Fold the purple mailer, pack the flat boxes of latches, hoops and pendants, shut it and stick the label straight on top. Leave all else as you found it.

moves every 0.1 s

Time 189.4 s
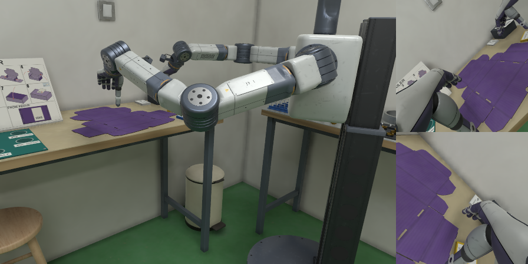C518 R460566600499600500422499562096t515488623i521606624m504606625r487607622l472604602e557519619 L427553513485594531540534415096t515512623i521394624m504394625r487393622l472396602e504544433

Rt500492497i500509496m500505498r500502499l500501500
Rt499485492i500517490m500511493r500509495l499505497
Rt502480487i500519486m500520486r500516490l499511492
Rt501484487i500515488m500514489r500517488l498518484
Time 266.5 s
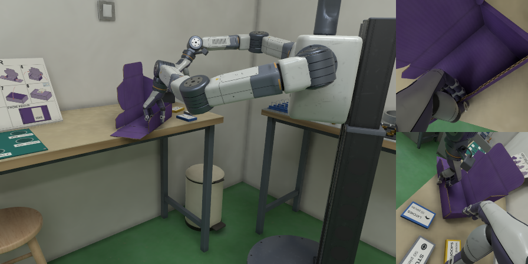C518 R481560603503600502422504437096t515488623i521605624m504607626r488607622l472604602e576505633 L463588551536593492591464479000t516460622i520447623m505445622r487442620l472444609e502544474

hold
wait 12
R499500499 L499501499
R498500498500499500500 L499501497 B500500498
R496500495 L498501494500499500500 B500500495
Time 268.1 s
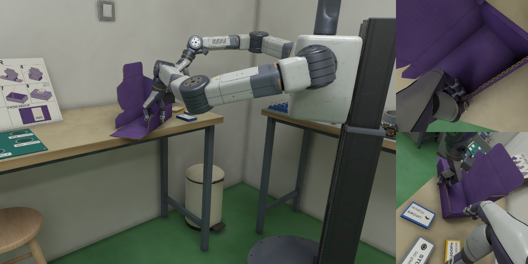C518 R480560603503600502423504437096t515488623i521605624m504607626r488607622l472604602e576505633 L463588551535593492591464478000t516460623i520447623m504445622r487442620l472444609e502544474

R494500493500498500500 L497501491500498500500 B500500492
R492500490 L496501488499498499500 B500500490
R491500487500497500500 L495501486499498499500 B500500487
R489500486500497500500 L495501484500497499500 B500500485
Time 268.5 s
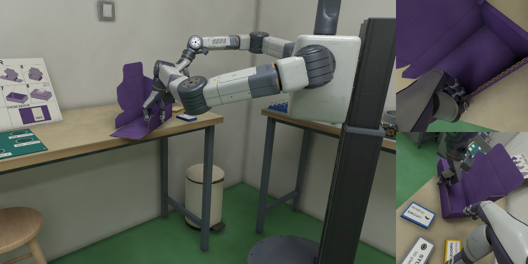C518 R480560603503600502423504437096t515488623i521605624m504607626r488607622l472604602e576506632 L463588551535593491591464479000t516461623i520447623m504446622r487442620l472444609e501544473

R488501483500497500500e485499490 L494501481500496500500 B500500483
R487501482500496500500e485498489 L494501479500496500500 B500500482
R485500481500496500500e484501488 L493501477500496499500 B500500480
R484500480500496500500e482502487 L492501476500496499500t503480492i500511496m500505498l501501500 B500500479
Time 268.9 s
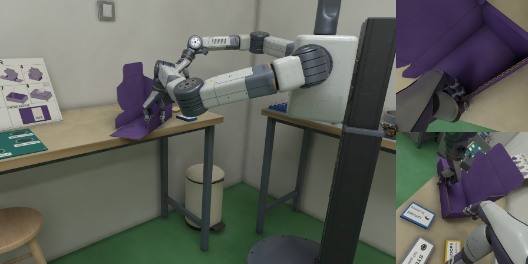C518 R480560603503600502423504437096t515488623i521605624m504607626r488607622l472604602e576506630 L463588551535593492591464479000t516461623i520447623m504446622r487442620l472444609e498545472

R484500478500495500500e482501486 L492501476500495499500 B500500477
R484500477500495500500e480501485 L492501475500495499500 B500500477
R484501478500495500500e481502485 L493501475499496499500 B500500477
R484501478500496500500 L493501475499496499500 B500500477
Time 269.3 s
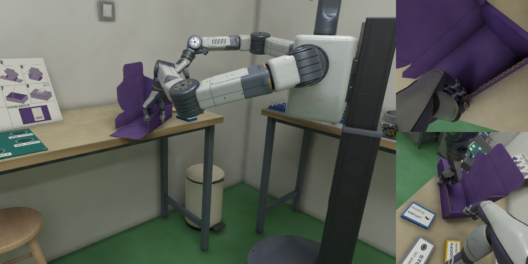C518 R480560603504600502423504436096t515488623i521605624m504607626r488607622l472604602e576506626 L463588551535593492591464479000t516461623i521448623m504446622r487442620l473444609e495546471

R484500479500496500500 L493501476500495499500 B500500477
R485500480500496500500 L493501477500495500500 B500500479
R486500481500496500500 L493501478500496500500 B500500480
R486500482500496500500 L493501479500497499500 B500500481
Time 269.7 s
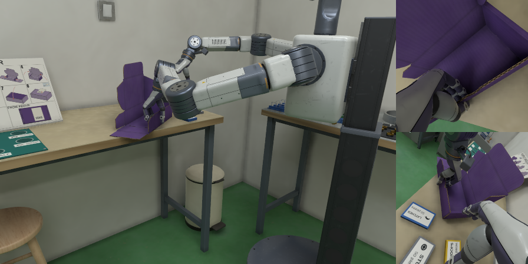C518 R480560603504600502423504437096t515488623i521605624m504607626r488607622l472604602e577508623 L463588551535593492591464479000t516461623i521448623m504446622r487442620l473444609e492547470

R488500484500496500500 L494501482500497499500 B500500483
R490501486500497500500 L495501484499497499500 B500500485
R491500488500498501500e492499492 L496501487499498499500 B500500487
R492500491500498500500e491498491 L497501490500498499500 B500500490
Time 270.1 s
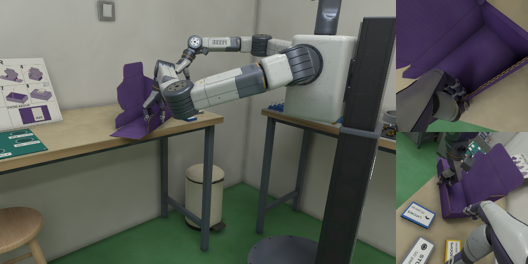C518 R481560603503600502423504437096t515488623i521605624m504607626r488607622l472604602e577509620 L463588551535593491591464479000t516461623i521448623m504446622r487442620l473444609e490547470

R494500494 L498501493 B500500493
R496501496500499500500 L498501495500499499500 B500500495
hold
R500500500
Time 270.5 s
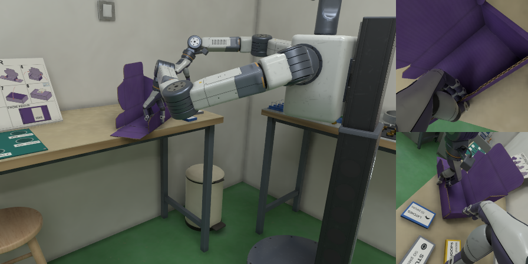C518 R481560603503600502423504437096t515488623i521605624m504607626r488607622l472604602e577509618 L463588551535593492591464479000t516461623i521448623m504446622r487442620l473444609e490547470

L500501500
hold
hold
L500500500500500500500
Lt503479491i499512494m500504498
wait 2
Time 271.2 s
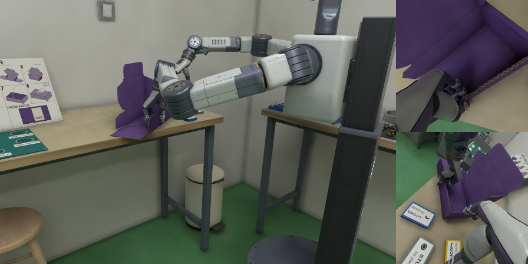C518 R481560603503600502423504437096t515488623i521605624m504607626r488607622l472604602e577509619 L463588551535593492591464479000t517461623i522448623m504446622r487442620l473444609e490547470

Lt501488496i498506497m500502499
Lt500499500i499501500m501500500
Lt500502500i500498500m500498500r500498500l500498500
Lt500504499i501496500m500496500r500496500l500495500
Lt499510500i501489501m499490501r500490501l500490500
Lt499512500i501484502m500489502l499488500
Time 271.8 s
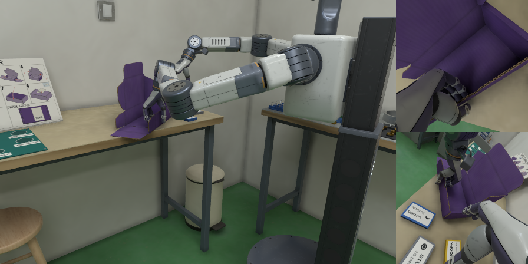C518 R481560603503600502423504437096t515488623i521605624m504607626r488607622l472604602e577509619 L463588551535593492591464479008t516467623i522444623m504442622r487437620l473439609e490547470

Lt499509501i499482503m500488503r500494501l500489500
Li499483503m500489503r500496501
Li498483503m500490503
Li498484502m500491502r500499500
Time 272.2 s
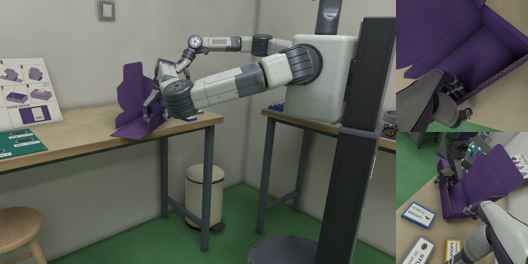C518 R481560603503600502423504437096t515488623i521605624m504607626r488607622l472604602e577509619 L463587551535593492591464478028t515476624i521434624m504432624r487430622l473428609e490547470

L498496499i499484502m500492502
L498475499i499485502m500493502
L495458496501501500500i500490501m500499501
L490454489503503502500i501507500m500504499
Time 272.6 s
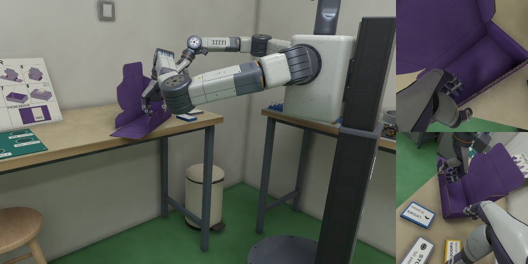C518 R480560603503600502423504437096t515488623i521605624m504607626r488607622l472604602e577509619 L462577551535593493591464478039t515476624i520418626m504425626r487430621l473428609e489543470

R497501491500501500500 L483465478506506504500i501511499m500505499
R489508474500504500500 L473482467510510505500i501510499m500504499
R482514460500506500500 L466495460512512506500m500502500
R480514456500507500500e484498482 L464500459513512506500i500502500e509499447
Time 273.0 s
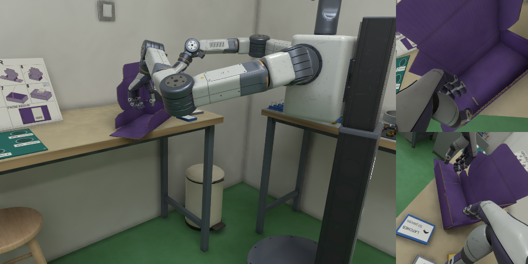C518 R476563594503600502419504441096t515488623i521605624m504607626r488607622l472604602e574510615 L452568538527596501589475462031t515476624i521430625m504430625r487430621l473428609e489540454

R483516460500506500500 L466499460513511506500
R487521467500505501500 L466498459513511507500
R491528478500504501500 L464501463512511507500
R495533490 L458506470510510506500
